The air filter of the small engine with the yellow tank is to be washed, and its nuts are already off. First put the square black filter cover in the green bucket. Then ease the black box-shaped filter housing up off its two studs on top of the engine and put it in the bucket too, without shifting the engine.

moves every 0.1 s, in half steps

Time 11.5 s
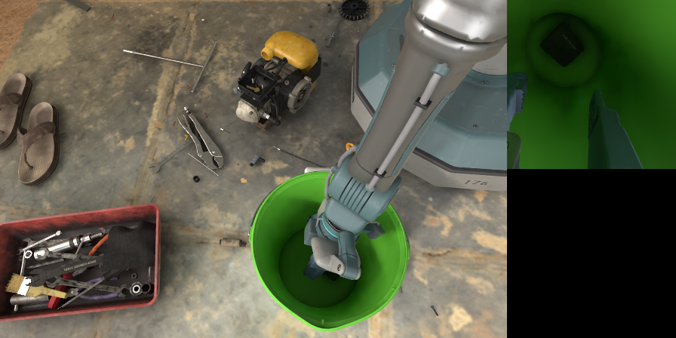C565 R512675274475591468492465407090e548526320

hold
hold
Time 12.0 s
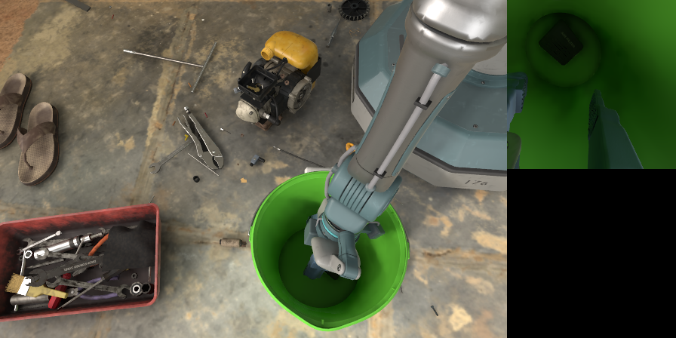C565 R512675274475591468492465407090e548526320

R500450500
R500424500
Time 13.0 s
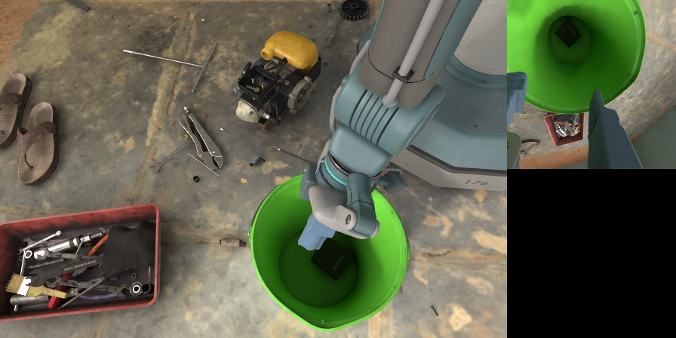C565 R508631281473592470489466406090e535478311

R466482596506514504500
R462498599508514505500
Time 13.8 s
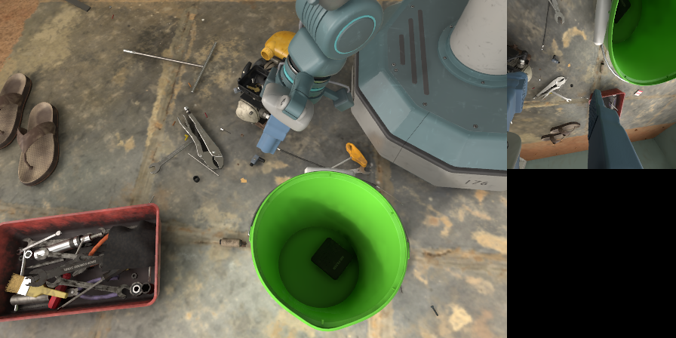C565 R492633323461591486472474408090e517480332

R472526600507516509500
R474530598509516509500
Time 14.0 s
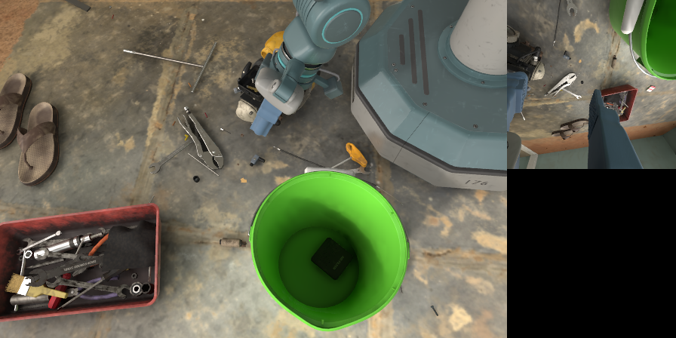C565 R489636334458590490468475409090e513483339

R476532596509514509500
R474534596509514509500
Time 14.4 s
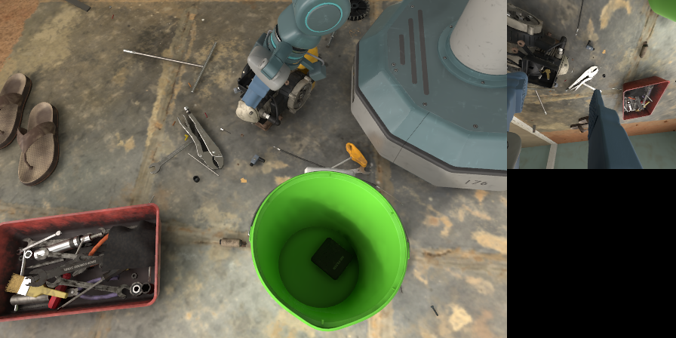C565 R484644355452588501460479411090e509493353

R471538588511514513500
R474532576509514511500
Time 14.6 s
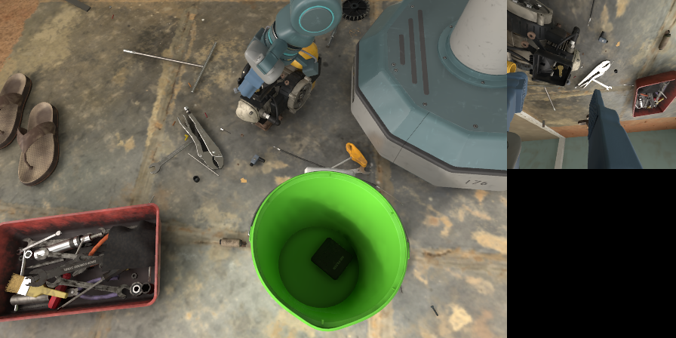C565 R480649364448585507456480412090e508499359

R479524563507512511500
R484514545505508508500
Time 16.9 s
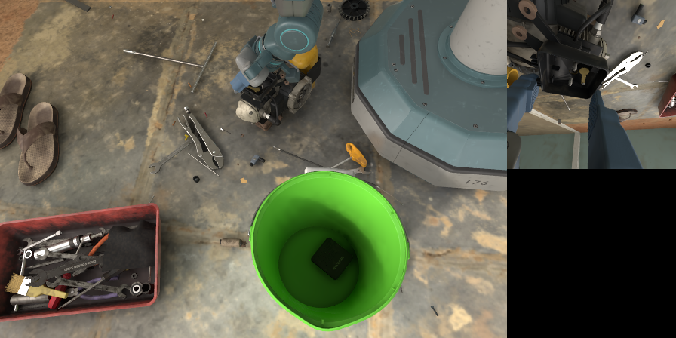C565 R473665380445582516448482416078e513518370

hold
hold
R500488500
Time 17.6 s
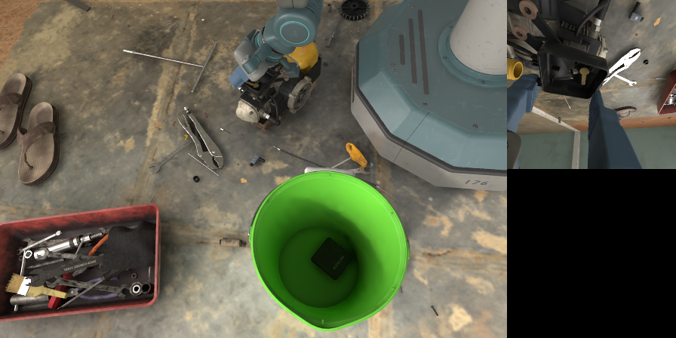C565 R473660380445582516448482416078e511513370

R503460492500498500500
R510450471498494496500
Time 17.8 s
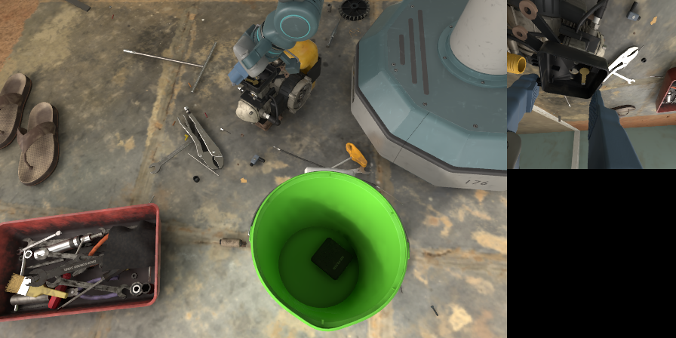C565 R473656379445582516449482416078e509509369

R520444443495490492500
R528448420493484489500
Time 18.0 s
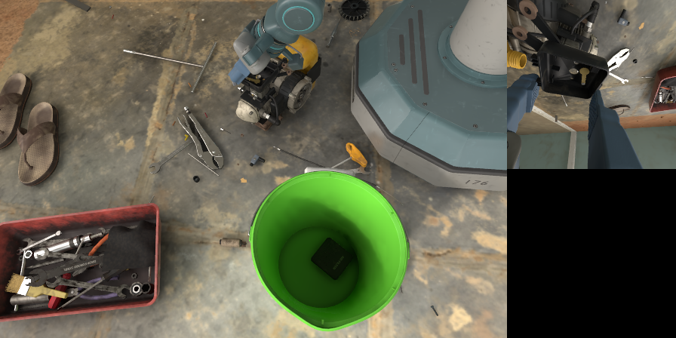C565 R475650373447584512451482415078e507502365

R533456406493482489500
R536462400493480489500
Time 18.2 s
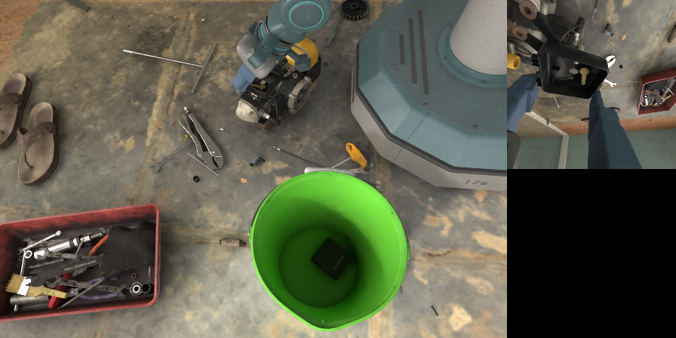C565 R479646363449586507456481412078e508496358

R536462398493478489500
R532464398491480489500
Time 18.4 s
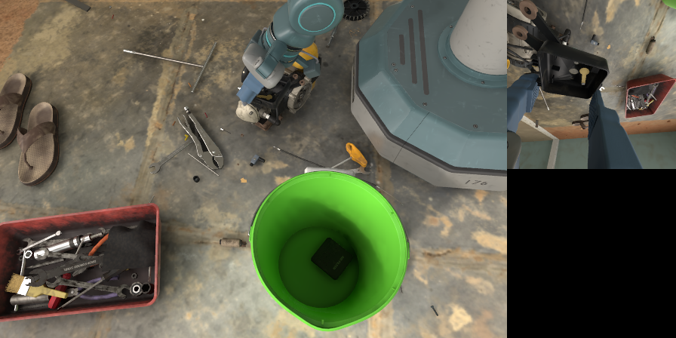C565 R482642352452588501463481409078e509490350

R528466396491480491500
R528468394490478493500
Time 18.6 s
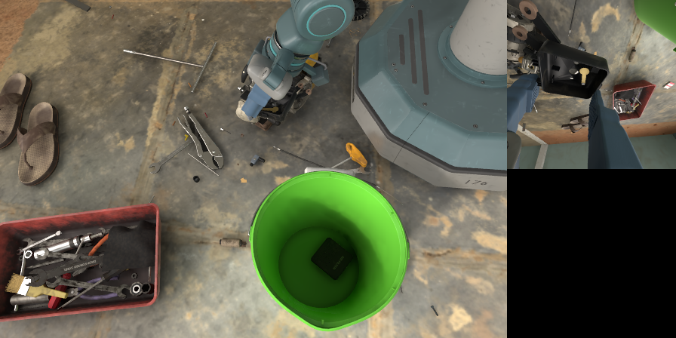C565 R485638341455589495468479407078e511486343

R530470394492478493500
R532474394492480493500
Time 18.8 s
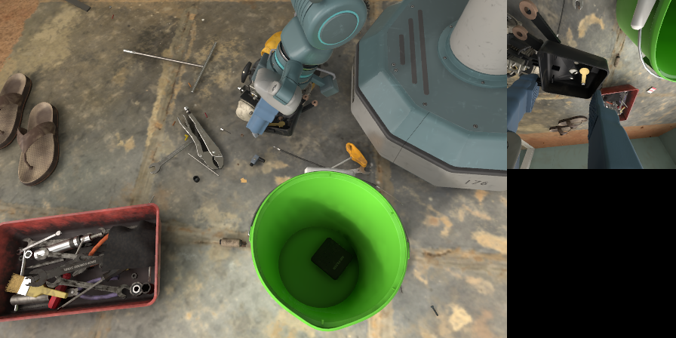C565 R489635330458590490475477406078e515482336

R536476395492480493500
R538478395492478493500
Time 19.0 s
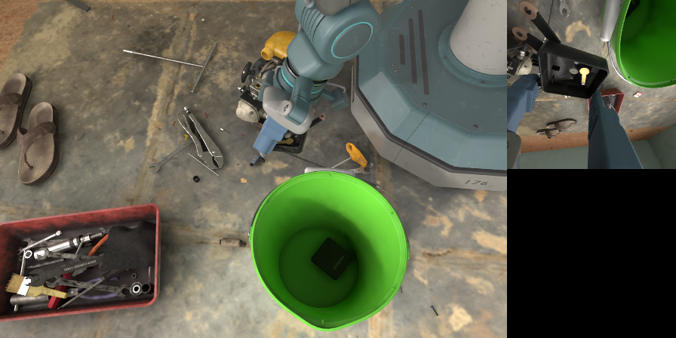C565 R492633318460591485482476405078e519480329

R542482395492478495500
R544486397492480495500
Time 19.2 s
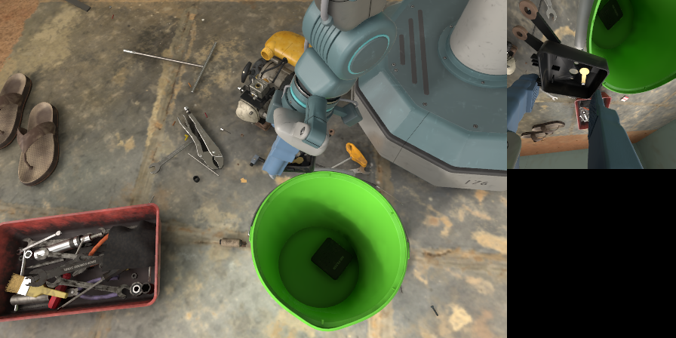C565 R497631307464591479489474404078e523478323

R546490397492480495500
R546492397492480495500
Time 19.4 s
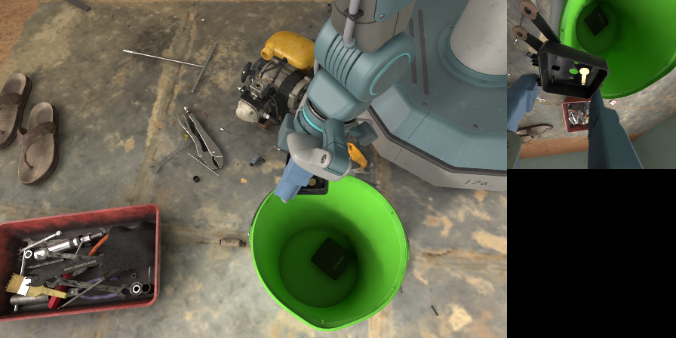C565 R502630296467591475495472404078e528477317

R546494401494480498500
R539496413494482498500
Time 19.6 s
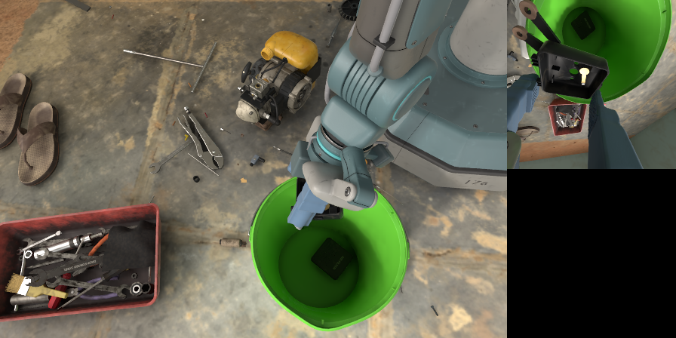C565 R506630285469591471502470405078e533477312

R530496426494486498500
R518496447494492500500
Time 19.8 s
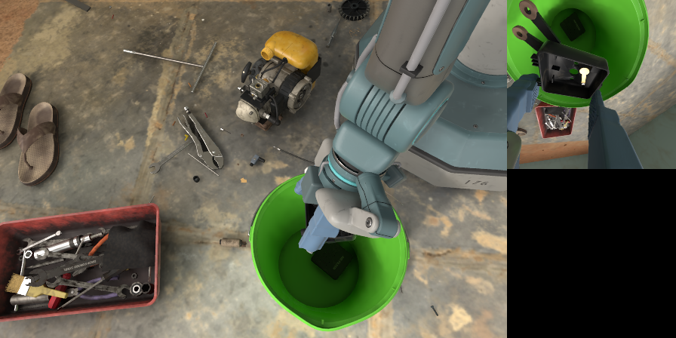C565 R510630276472590468507468405078e537478309

R513496467496494500500
R507496485
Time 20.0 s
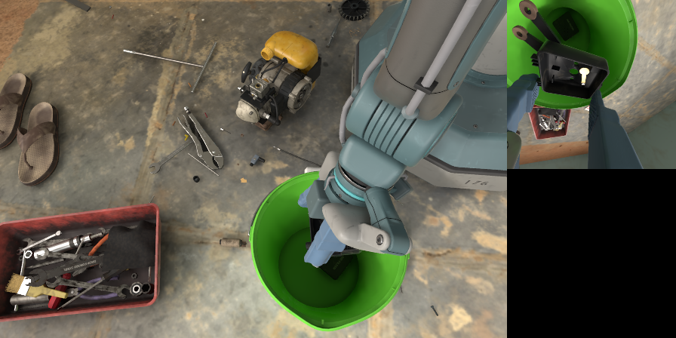C565 R511630272473590466509467406078e539478307

hold
hold
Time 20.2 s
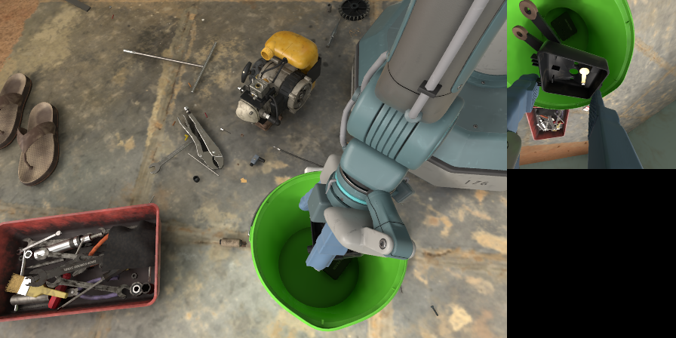C565 R511630272473590465509467406078e539478307

hold
hold
R500516500
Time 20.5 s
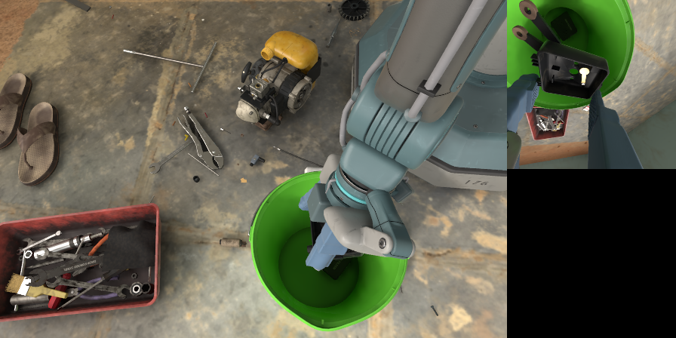C565 R511630272473590465509467406078e539478307

R498540500
R498564500
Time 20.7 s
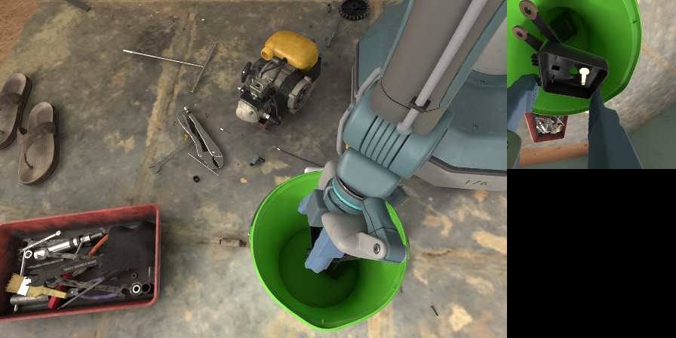C565 R511636272473590465509467406078e539483308

R496576498
R498586500
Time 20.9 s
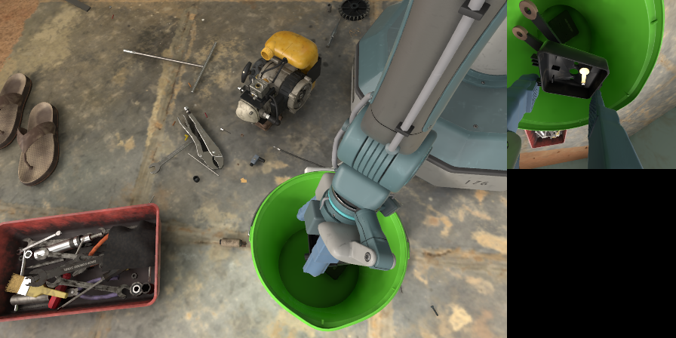C565 R510645271473590466509467406078e540492309

R500590502
R504590502
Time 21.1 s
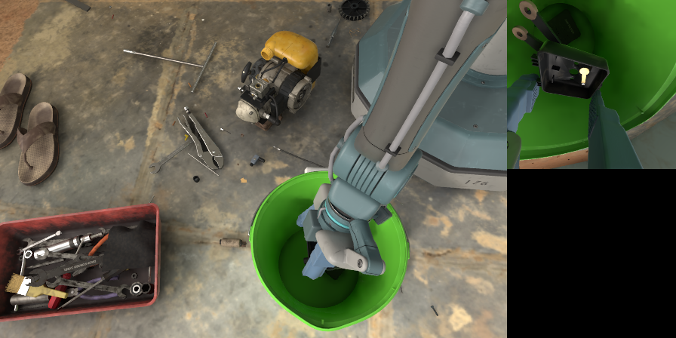C565 R510656271473590466509467406078e541503311

R502586502
R502574502500500502500
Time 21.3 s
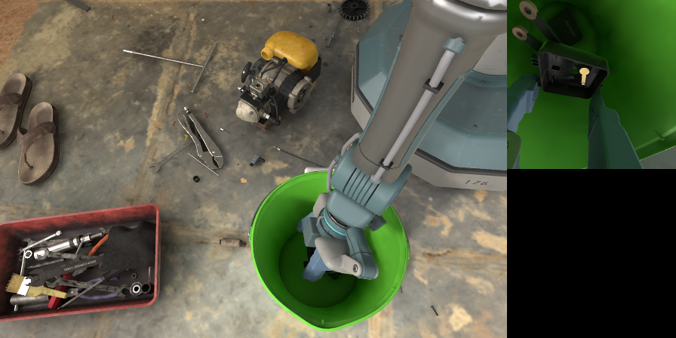C565 R511665272473590466509467406078e544514314

R502556502
R502538500
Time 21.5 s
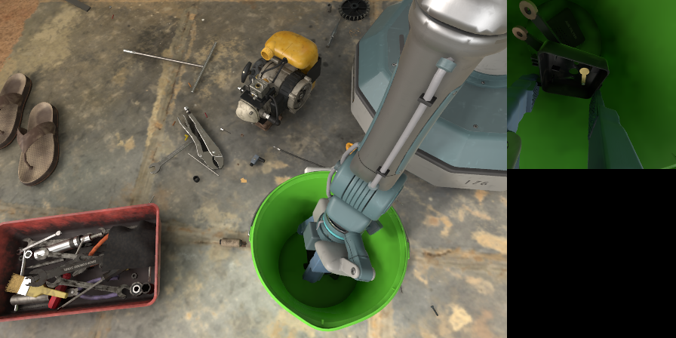C565 R511671272473590466509467406078e547522317

R500524500500500500512
R500510500
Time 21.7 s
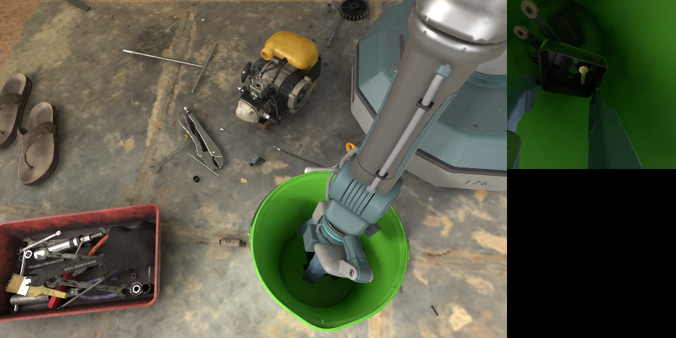C565 R511674271473590466509467406087e549526319

hold
hold
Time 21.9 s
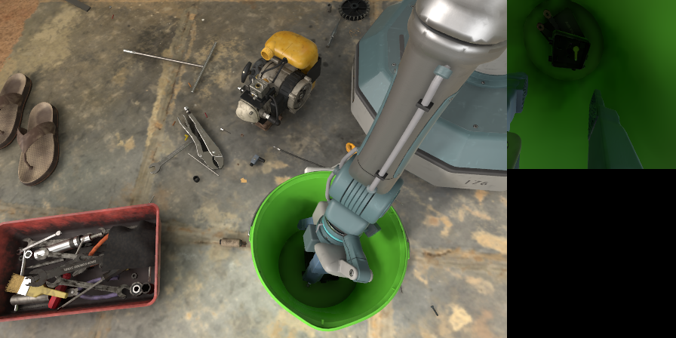C565 R511674272473590466509467406090e549527320

hold
hold
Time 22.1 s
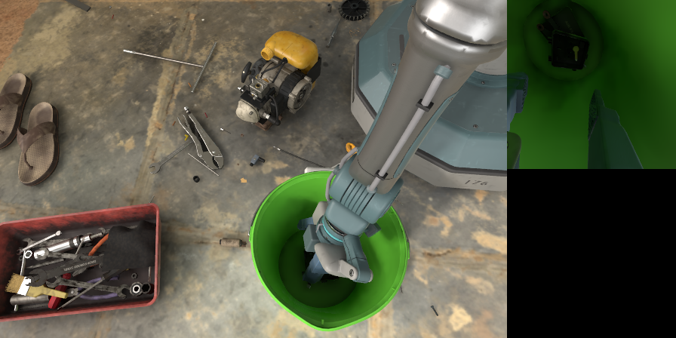C565 R511674272473590466509467406090e549527320

hold
hold
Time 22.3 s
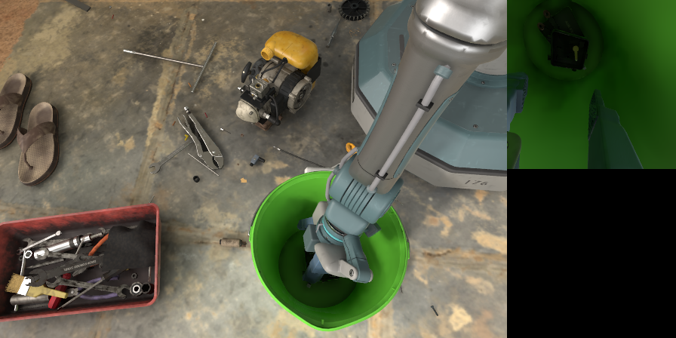C565 R511674272473590466509467406090e549527320

hold
R500476500
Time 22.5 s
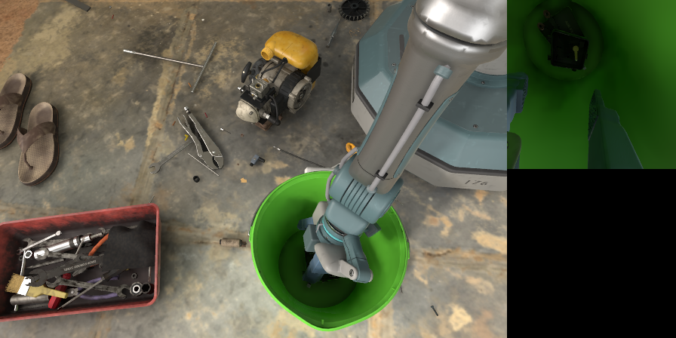C565 R511674272473590466509467406090e549527320

R500452500
R500428500
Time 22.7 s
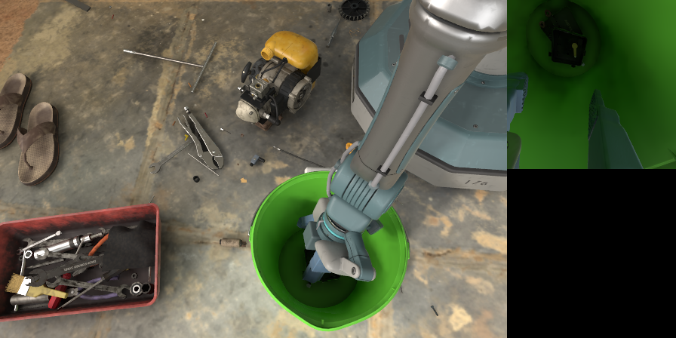C565 R511667272472590466509467406090e547521317

R500414502
R500402500
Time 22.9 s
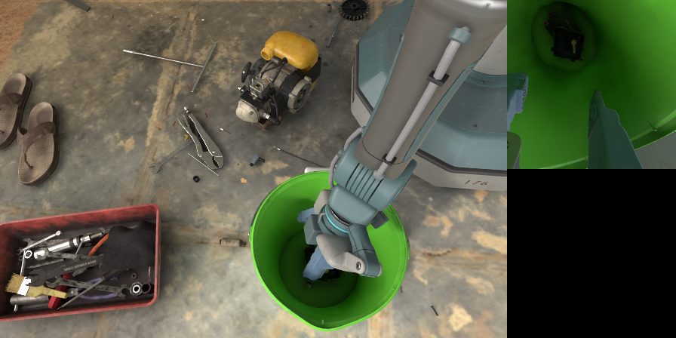C565 R511658272472590465509467406090e543510313

R500400500
R500398500
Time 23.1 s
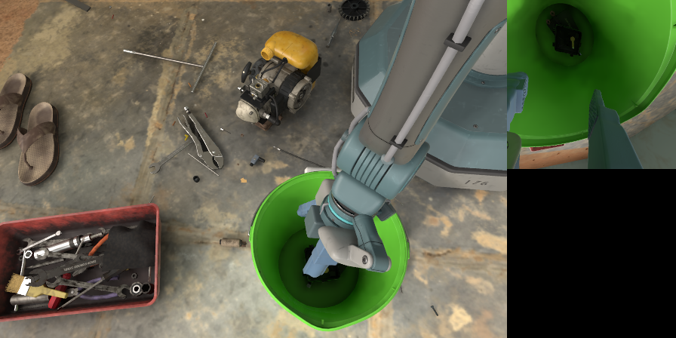C565 R511647272472590465509467406090e541499310

R500398500
R500400500
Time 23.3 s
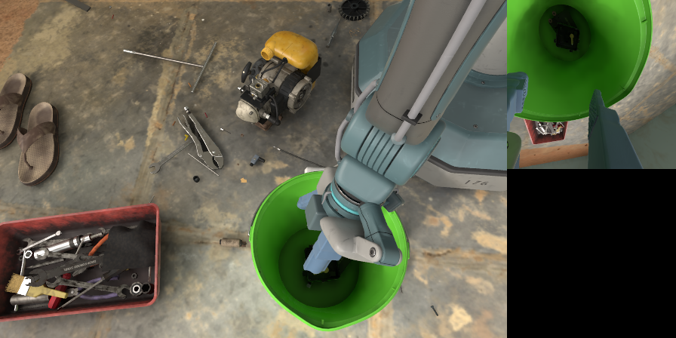C565 R511636272472590465509467406090e539487308

R500404500
R500416500
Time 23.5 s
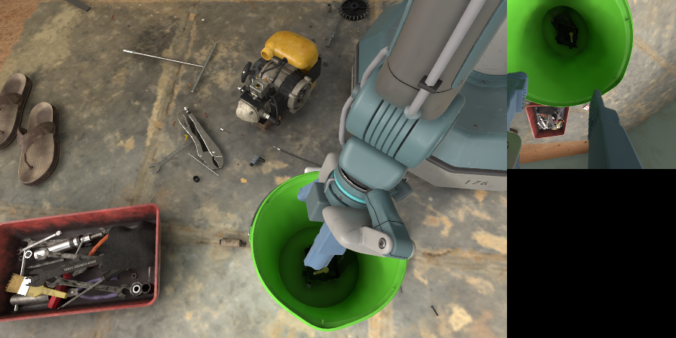C565 R511626272472590466509467406090e539477307

R500432500
R500452500
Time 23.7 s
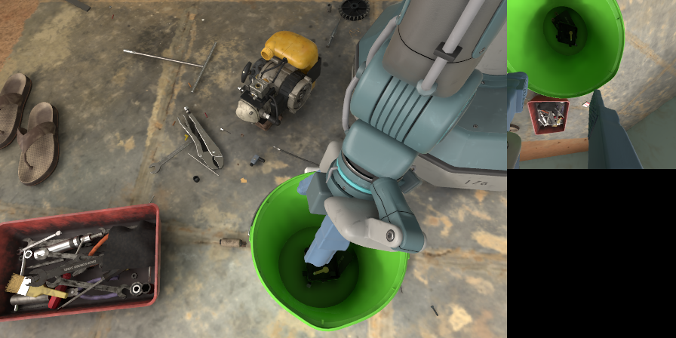C565 R511620272473590466509467406090e539470307

R500468500
R500484500
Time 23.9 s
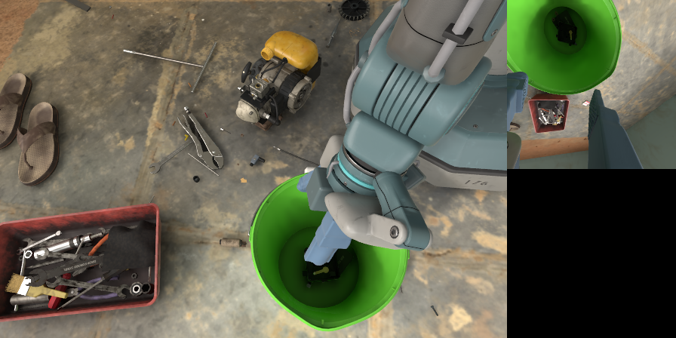C565 R511617272473590466509467406090e539466307

hold
hold
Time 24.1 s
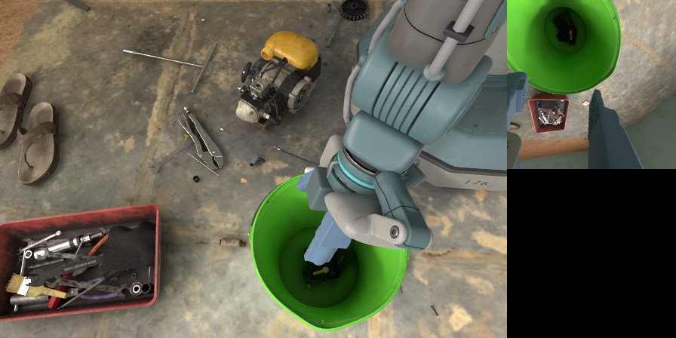C565 R511617272473590466509467406090e539466307

hold
hold
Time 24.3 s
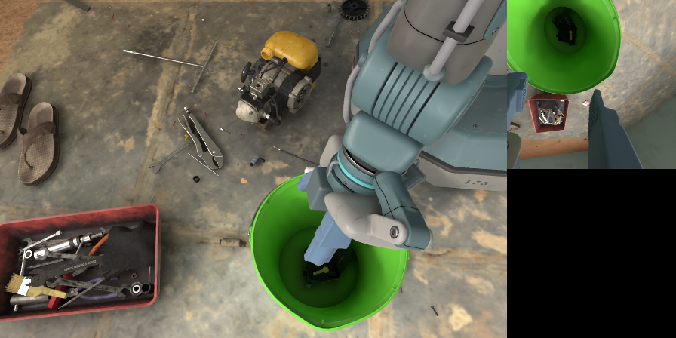C565 R511617272473590466509467406090e539466307

hold
hold
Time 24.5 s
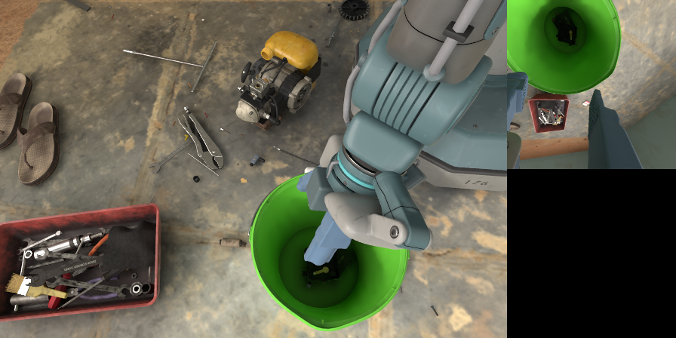C565 R511617272473590466509467406090e539466307

hold
hold
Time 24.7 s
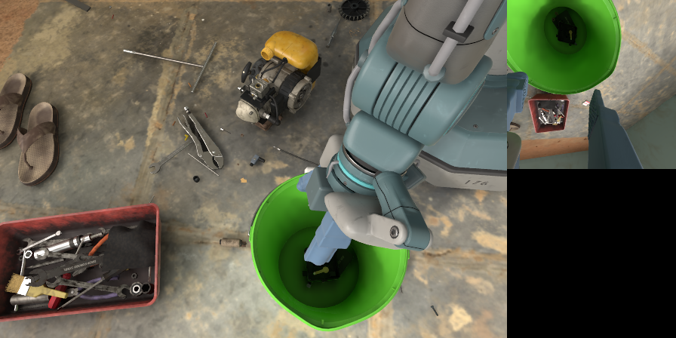C565 R511617272473590466509467406090e539466307

done
